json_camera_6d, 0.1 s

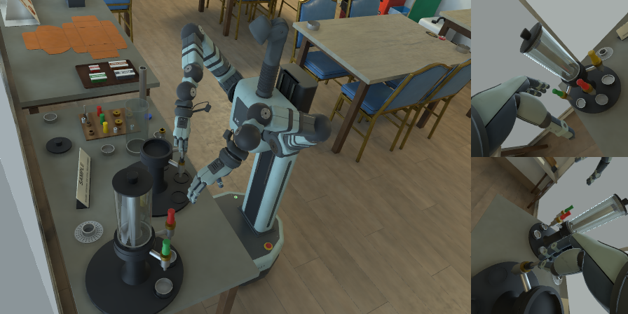R -189 -32 1379, -16 75 64, -1 65 -76, 0, tips 13 32 105, 21 43 105, 5 46 105, -8 35 51. L -84 94 1082, -16 73 67, 84 -26 48, 81, tips 13 10 103, 18 -89 104, 3 -89 105, -11 -90 102. Base. Camera 1939, 16 -73 -66
{"right": {"position": [-0.189, -0.032, 1.379], "rotation": [0.987, 0.129, 0.095, -0.011, 0.650, -0.760], "gripper": 0.000, "thumb": [0.013, 0.032, 0.105], "index": [0.021, 0.043, 0.105], "middle": [0.005, 0.046, 0.105], "ring": [-0.008, 0.035, 0.051]}, "left": {"position": [-0.084, 0.094, 1.082], "rotation": [-0.520, -0.636, 0.570, 0.840, -0.258, 0.478], "gripper": 0.081, "thumb": [0.013, 0.010, 0.103], "index": [0.018, -0.089, 0.104], "middle": [0.003, -0.089, 0.105], "ring": [-0.011, -0.090, 0.102]}, "base": [0.000, 0.000, 0.000]}

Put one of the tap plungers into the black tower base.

{"right": {"position": [-0.190, -0.030, 1.380], "rotation": [0.987, 0.129, 0.095, -0.012, 0.650, -0.760], "gripper": 0.000, "thumb": [0.013, 0.037, 0.103], "index": [0.020, 0.042, 0.105], "middle": [0.005, 0.042, 0.103], "ring": [-0.008, 0.035, 0.051]}, "left": {"position": [-0.084, 0.094, 1.082], "rotation": [-0.520, -0.635, 0.571, 0.839, -0.257, 0.479], "gripper": 0.081, "thumb": [0.013, 0.010, 0.103], "index": [0.018, -0.089, 0.104], "middle": [0.003, -0.089, 0.105], "ring": [-0.011, -0.090, 0.102]}, "base": [0.000, 0.000, 0.000]}
